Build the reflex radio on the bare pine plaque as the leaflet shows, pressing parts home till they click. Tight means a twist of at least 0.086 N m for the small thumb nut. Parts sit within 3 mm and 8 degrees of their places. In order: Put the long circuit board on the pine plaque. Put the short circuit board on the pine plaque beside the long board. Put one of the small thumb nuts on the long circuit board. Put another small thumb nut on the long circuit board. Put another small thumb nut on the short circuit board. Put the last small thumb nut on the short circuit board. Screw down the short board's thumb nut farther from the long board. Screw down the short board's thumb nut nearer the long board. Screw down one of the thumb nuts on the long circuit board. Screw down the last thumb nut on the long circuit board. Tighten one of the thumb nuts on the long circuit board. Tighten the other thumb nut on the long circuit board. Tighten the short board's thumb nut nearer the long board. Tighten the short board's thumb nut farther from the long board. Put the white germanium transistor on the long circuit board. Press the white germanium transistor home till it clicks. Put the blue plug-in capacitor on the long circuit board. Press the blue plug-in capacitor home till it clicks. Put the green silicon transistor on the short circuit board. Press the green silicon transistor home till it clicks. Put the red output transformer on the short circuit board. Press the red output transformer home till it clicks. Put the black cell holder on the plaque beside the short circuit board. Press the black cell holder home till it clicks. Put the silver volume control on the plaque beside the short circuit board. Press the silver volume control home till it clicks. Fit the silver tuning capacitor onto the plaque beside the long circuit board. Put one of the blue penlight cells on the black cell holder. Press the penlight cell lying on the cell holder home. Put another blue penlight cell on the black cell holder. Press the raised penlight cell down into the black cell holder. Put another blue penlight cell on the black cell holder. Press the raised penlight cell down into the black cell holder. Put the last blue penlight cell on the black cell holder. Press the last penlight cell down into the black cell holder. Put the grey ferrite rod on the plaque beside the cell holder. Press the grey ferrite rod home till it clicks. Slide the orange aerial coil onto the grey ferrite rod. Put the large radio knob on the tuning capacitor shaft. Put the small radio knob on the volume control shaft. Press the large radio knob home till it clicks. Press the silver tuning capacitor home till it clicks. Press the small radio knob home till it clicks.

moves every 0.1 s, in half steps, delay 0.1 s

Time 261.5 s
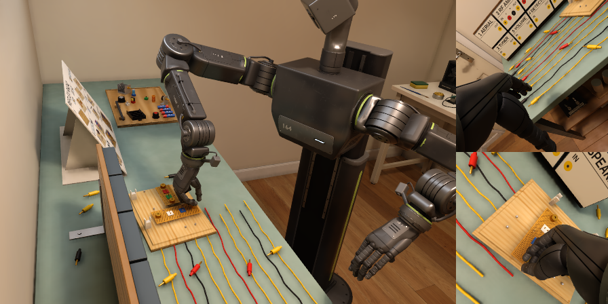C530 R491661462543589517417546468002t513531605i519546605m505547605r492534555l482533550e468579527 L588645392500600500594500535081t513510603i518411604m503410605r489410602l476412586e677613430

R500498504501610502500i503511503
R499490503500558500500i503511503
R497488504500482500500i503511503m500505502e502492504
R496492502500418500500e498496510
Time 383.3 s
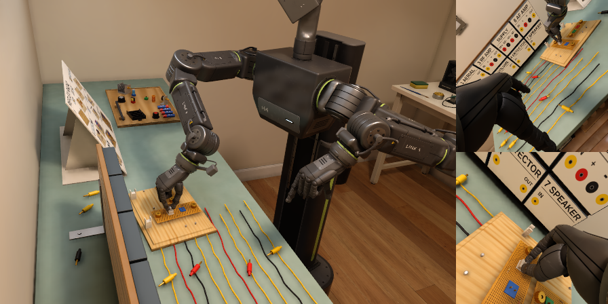C530 R474662454501600499411500453000t513530604i514546606m505538553r492535547l482535543e475591534 L558628426500600500598500522060t513511603i513412604m505464562r491467556l482467551e649606448

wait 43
Rt502518493i504482492r499501500
Rt501509497i502491497r500501500
Rt500499500i500501500r500499500
Rr500499500
Rt500498500i499501500
Rt500498500i499501500
Rt500497500i499503500
Rt500493500i499509499m500500503r500500502l500500501
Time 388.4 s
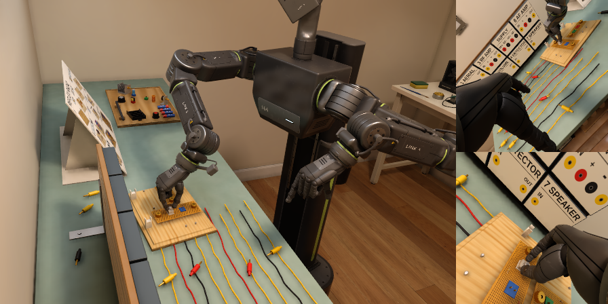C530 R475662454501600499412500453003t513527605i513549606m505538553r492535547l482535543e475591534 L558629426500600500598500522060t513511603i513412604m505464562r491467556l482467551e649606449

Rt500495500i499508499m500499505r500499505l501498503
Rt500497500m500499507l501497504
Ri500502500m500499504l500498504
Rm500500502r500500502l500500503
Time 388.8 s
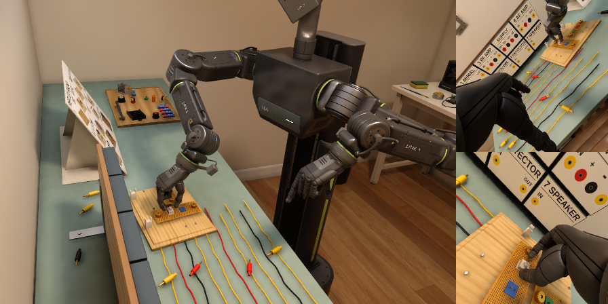C530 R475662454501600499412500453012t512522605i512557605m505537558r492534552l482533546e475591534 L558629426500600500598500522060t513511603i513412604m505464562r491467556l482467551e649606448

Ri500499500m500500502r500500502l500500502
R500484504
R498466510r500500502l500500501
R489458537500502500500m500500502l500500501
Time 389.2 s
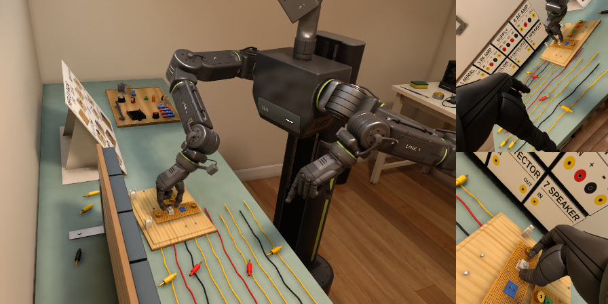C530 R474660454501600499411501453012t513522605i512556605m505537561r492534554l482533549e475590535 L558629426500600500598500522060t513511603i513412604m505464562r491467556l482467551e649606448

R475466577500506500500e461460557
R461480620502508499500e445456587
R451488649502510499500e444440608
R446492667504512498500e445446623
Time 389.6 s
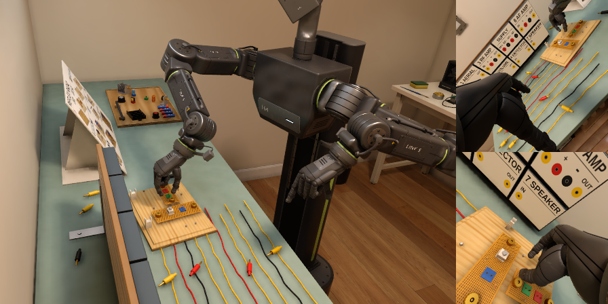C530 R469656468501600499410500456011t513522605i512556605m505537562r492534555l482533550e467583546 L558629426500600500598500522060t513511603i513412604m505464562r491467556l482467551e649606448

R445494674504514498500e450454634
R444494677505514497500e455468645
R444496677505514497500e464476654
R445496679505514496500
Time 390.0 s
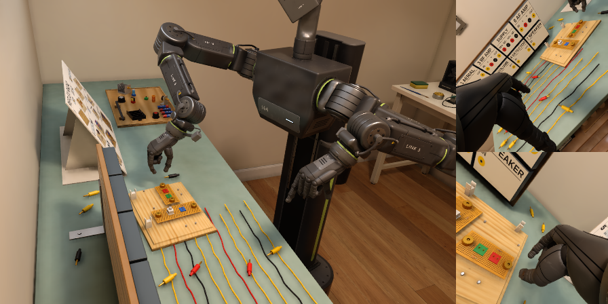C530 R461655492501600500408501462011t513522605i512556605m505537562r492534555l482533550e461577562 L558629426500600500598500522060t513511603i513412604m505464562r491467556l482467551e649606449

R445496679505514496500
R445496679504514498500
R445496679504514498500
R444496677505516497500
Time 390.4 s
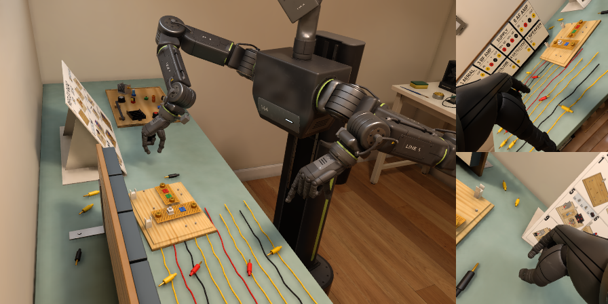C530 R452654519503600501405503469011t513522605i512556605m505537562r492534555l482533550e457577589 L558629426500600500598500522060t513511603i513412604m505464562r491467556l482467551e649606449

R446498676505516497500
R446498676505518497500e567580686
R446500676505520497500e584596675
R445500679508524498500e596602658
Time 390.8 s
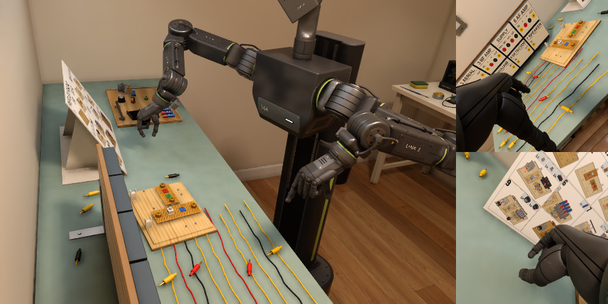C530 R442653549504600503402505479011t513522605i512556605m505537562r492534555l482533550e467588627 L558628426500600500598500522060t513511603i513412604m505464562r491467556l482467551e649606448

R445500679508526498500e606592633 L501498502
R445500679510528497500e605576609
R445500679510530497500e601554587 Le496504497
R445502679510534497500e588532566
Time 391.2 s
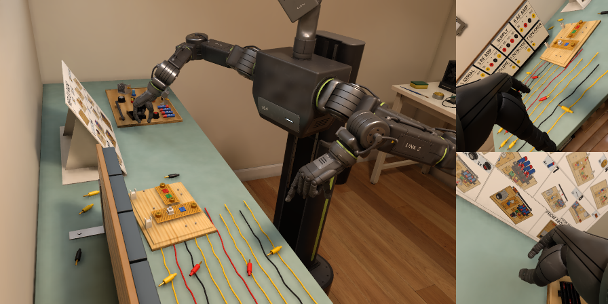C530 R434653573506600505401507491011t513522605i512556605m505537562r492534555l482533550e479599643 L558628426500600500598500522060t513511603i513412604m505464562r491467556l482467551e649606448

R444500681513536498500e578508555
R442498682513538500500e562488541
R444498681513540500500e551482531
R443498679513540500500e538476524
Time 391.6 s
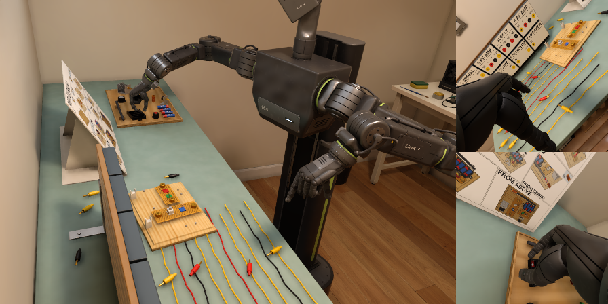C530 R425654600509599509401508510011t513522605i512556605m505537562r492534555l482533550e492602652 L558628426500600500598500522060t513511603i513412604m505464562r491467556l482467551e649607448

R443498679513540500500
R443498679513540500500
R442498678514540502500
R444498677514540502500
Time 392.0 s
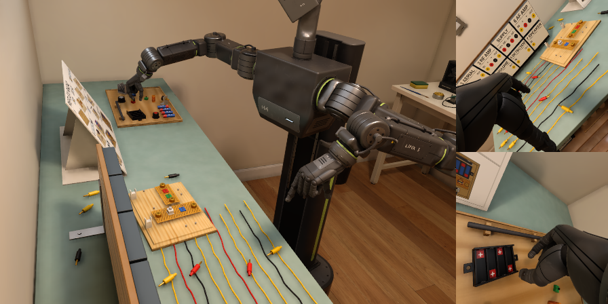C530 R415653631513598513406507534011t513522605i512556605m505537562r492534555l482533550e497599655 L558628426500600500598500522060t513511603i513412604m505464562r491467556l482467551e649607448

R444498677514540502500
R445500674514540502500
R448502670515538504500
R454512647515532504500
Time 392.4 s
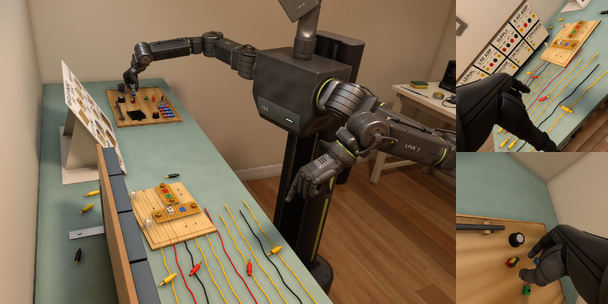C530 R406654658515597516416504553011t513522605i512556605m505537562r492534555l482533550e493598653 L558628426500600500598500522060t513511603i513412604m505464562r491467556l482467551e649607448

R466526617513526503500
R480528577
R490520543
R496508520504504503500
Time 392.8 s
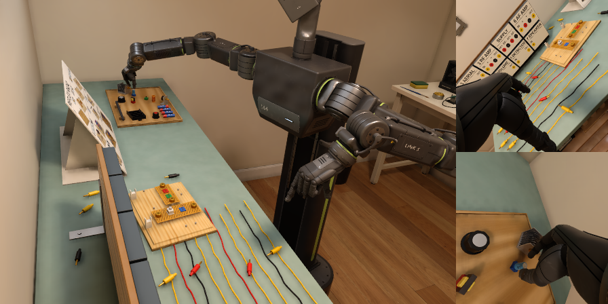C530 R401658673517597519422501562011t513522605i512556605m505537562r492534555l482533550e487599649 L557628426500600500598500522060t513511603i513412604m505464562r491467556l482467551e649607448

hold
R501498502
hold
hold
hold
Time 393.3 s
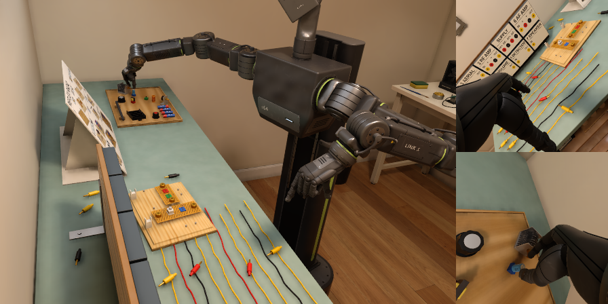C530 R401658674516597520422500563011t513522605i512556605m505537562r492534555l482533550e486599649 L557628426500600500598500522060t513511603i513412604m505464562r491467556l482467551e649607448

hold
R503500496
R505500496
hold
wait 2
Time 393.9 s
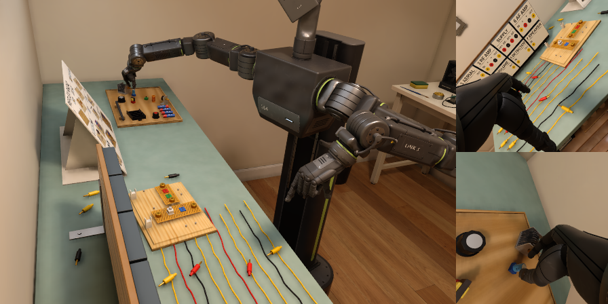C530 R401658673516597520422500563011t513522605i512556605m505537562r492534555l482533550e486599649 L557628426500600500598500522060t513511603i513412604m505464562r491467556l482467551e649607448

hold
R502514504500498500500
R504526507
R506536508
R507538510
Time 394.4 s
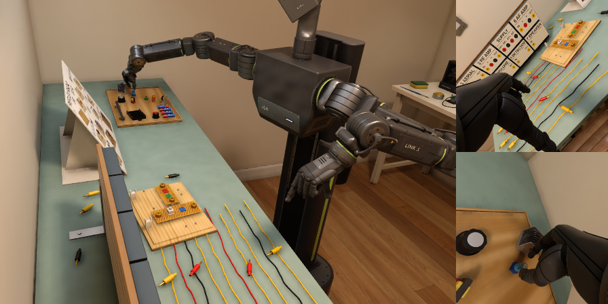C530 R401661674516597520422500563011t513522605i512556605m505537562r492534555l482533550e486599649 L557628426500600500598500522060t513511603i513412604m505464562r491467556l482467551e649607448

R509540509
R509538509
R507526505
hold
